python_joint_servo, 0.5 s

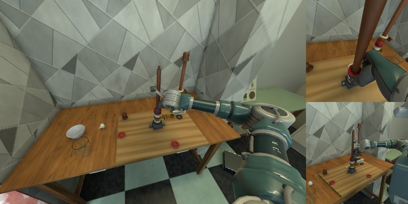R joints 84 70 -86 114 -134 69 -71, 587 -287 185, 34 30 -89, 67 -74 0, 30, tips 16 16 125, 15 76 126, 6 45 63, -10 43 56, -22 42 51. Torso joints 672. Base. Head -25 35. Camera 133 -42 610, 74 -34 -58, -42 -91 0
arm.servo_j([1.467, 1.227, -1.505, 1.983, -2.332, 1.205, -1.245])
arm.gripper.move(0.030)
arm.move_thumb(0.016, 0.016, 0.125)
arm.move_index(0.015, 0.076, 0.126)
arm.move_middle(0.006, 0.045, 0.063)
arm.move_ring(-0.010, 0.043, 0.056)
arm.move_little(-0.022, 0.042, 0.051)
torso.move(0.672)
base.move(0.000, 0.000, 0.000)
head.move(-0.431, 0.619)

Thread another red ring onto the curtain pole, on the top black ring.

arm.servo_j([1.466, 1.229, -1.506, 1.985, -2.334, 1.204, -1.244])
arm.gripper.move(0.043)
arm.move_thumb(0.016, 0.006, 0.125)
arm.move_index(0.015, 0.087, 0.126)
arm.move_middle(0.006, 0.043, 0.068)
arm.move_ring(-0.010, 0.042, 0.060)
arm.move_little(-0.022, 0.041, 0.054)
